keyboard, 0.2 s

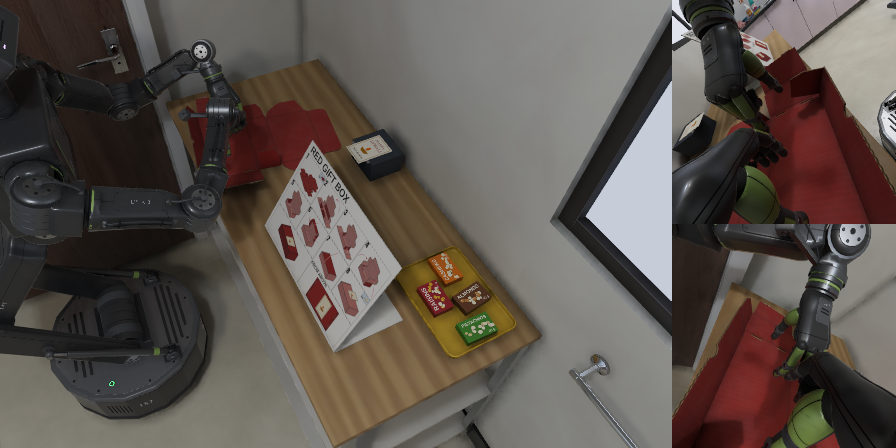R -286 1106 1166, 2 100 1, -5 -1 100, 64, tips 15 -9 124, 14 97 126, 6 44 74, -10 40 66, -21 39 60. L -318 1138 1267, 0 100 1, -57 -1 82, 72, tips 15 -3 125, 22 -89 126, 3 -90 125, -12 -90 122, -28 -91 109. Base. Camera 1188, 2 79 61, 100 -3 0

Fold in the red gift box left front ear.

R> a1 f21 w1 index 0 1 0 L> a23 r25 w10 i1 q12 l1 x12 thumb 0 -10 0 index 0 5 0 middle 0 3 0
